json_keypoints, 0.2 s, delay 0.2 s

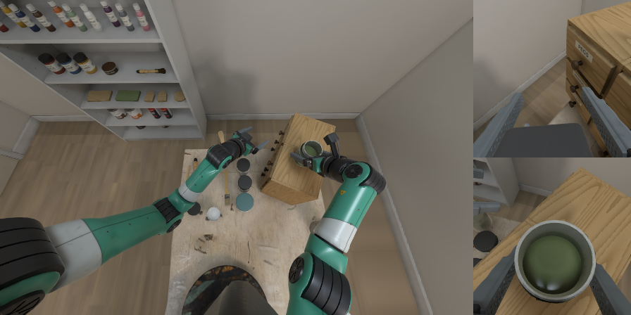R 578 16 312, 34 50 -79, 83 -56 0, 76. L 535 200 271, 84 0 -54, 0 -100 0, 80. Base. Camera 240 39 851, 26 25 -93, 69 -72 0
{"right": {"points": [536.8, -44.3, 407.6, 538.2, 43.0, 312.3, 617.4, -11.1, 312.2]}, "left": {"points": [433.8, 199.7, 335.7, 534.8, 149.7, 270.9, 534.8, 249.7, 270.9]}, "base": [0.0, 0.0, 0.000]}

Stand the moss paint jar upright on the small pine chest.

{"right": {"points": [534.8, -46.9, 410.2, 534.7, 41.8, 315.1, 617.3, -14.6, 315.1]}, "left": {"points": [433.7, 199.6, 335.8, 534.7, 149.6, 270.9, 534.7, 249.6, 270.9]}}
